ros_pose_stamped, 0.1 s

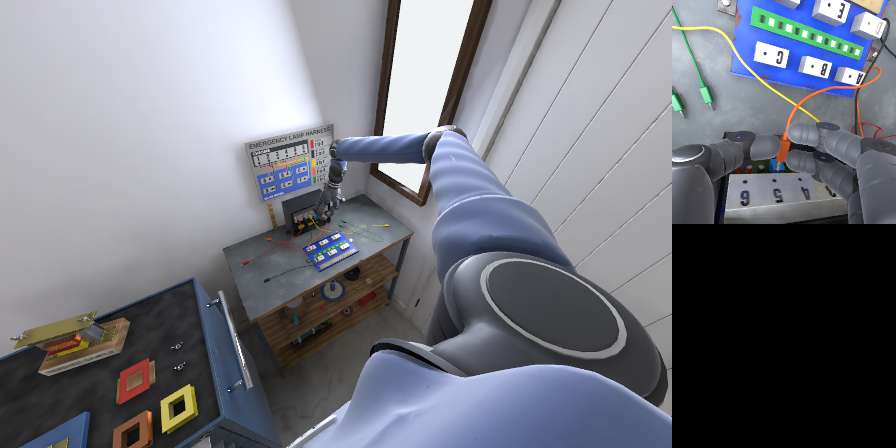R 824 -600 903, 8 27 -96, -2 96 27, 5, tips 0 -15 158, 15 12 160, -15 13 160. Base. Head -41 41. Camera 120 -65 1642, 56 -49 -67, -66 -75 0
pose: {position: {x: 0.8238, y: -0.6003, z: 0.9027}, orientation: {x: -0.007, y: 0.990, z: 0.137, w: 0.041}}
gripper: {position: 0.0047}
thumb: {thumb_x: 0.0000, thumb_y: -0.0147, thumb_z: 0.1584}
index: {index_x: 0.0152, index_y: 0.0121, index_z: 0.1601}
middle: {middle_x: -0.0152, middle_y: 0.0129, middle_z: 0.1603}
base: {forward: 0.0000, left: 0.0000, turn_left: 0.000}
head: {pan: -0.718, tilt: 0.721}

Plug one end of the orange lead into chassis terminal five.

pose: {position: {x: 0.8239, y: -0.6003, z: 0.9026}, orientation: {x: -0.007, y: 0.990, z: 0.137, w: 0.040}}
gripper: {position: 0.0000}
thumb: {thumb_x: 0.0000, thumb_y: -0.0119, thumb_z: 0.1572}
index: {index_x: 0.0152, index_y: 0.0104, index_z: 0.1592}
middle: {middle_x: -0.0152, middle_y: 0.0097, middle_z: 0.1594}
